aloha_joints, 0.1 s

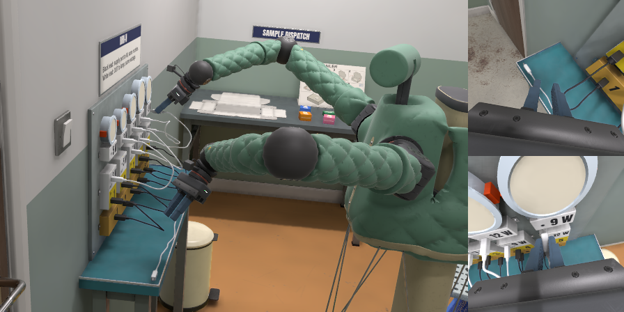R joints 122 48 -116 110 68 -62 -110, 868 -235 1060, 70 -1 -72, -1 -100 0, 12. L joints 116 48 -124 125 57 -91 -57, 728 294 896, 50 49 -71, 71 -71 1, 22. Torso joints 523. Base. Camera 524 1734 1591, 3 -94 -33, -100 -6 8
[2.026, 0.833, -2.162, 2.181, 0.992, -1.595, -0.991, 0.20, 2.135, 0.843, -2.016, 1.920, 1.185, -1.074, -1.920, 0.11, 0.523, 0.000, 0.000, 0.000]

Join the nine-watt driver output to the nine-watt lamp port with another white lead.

[1.985, 0.818, -2.166, 2.119, 1.034, -1.671, -0.880, 0.20, 2.132, 0.830, -2.019, 1.894, 1.190, -1.063, -1.931, 0.00, 0.523, 0.000, 0.000, 0.000]
